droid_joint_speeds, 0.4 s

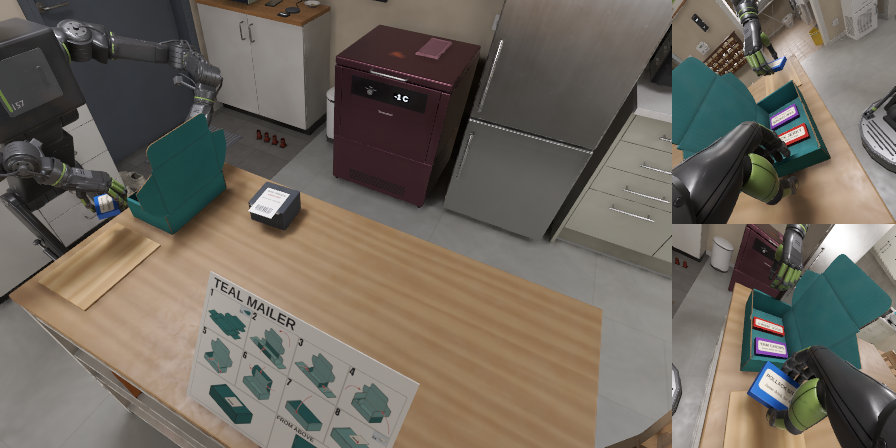R joints 79 52 -85 112 83 -52 -1, 452 -115 976, -1 1 -100, 49 87 0, 50, tips 15 14 124, 21 79 125, 5 79 125, -12 78 121, -28 90 109. L joints 56 55 -53 95 99 -75 -48, 468 226 969, -2 0 -100, -19 98 0, 30, tips 15 -24 125, 21 -69 126, 4 -69 125, -13 -70 122, -28 -72 109. Torso joints 461. Base. Camera 1353 -508 1702, -32 63 -71, 88 47 3

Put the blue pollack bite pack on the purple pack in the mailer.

[0.02, -0.70, 0.01, -0.68, 0.50, -0.13, -0.90, 0.64, 0.000, 0.000, 0.000, 0.000, 0.000, 0.000, 0.000, 0.000, 0.000, 0.000, 0.000, 0.000, 0.000, 0.000, 0.000, 0.00, 0.00, 0.00, 0.01, 0.00, 0.00, 0.00, 0.69, 0.000, 0.000, 0.000, 0.000, 0.000, 0.000, 0.000, 0.000, 0.000, 0.000, 0.000, 0.000, 0.000, 0.000, 0.000, 0.000, 0.000, 0.000, 0.000]
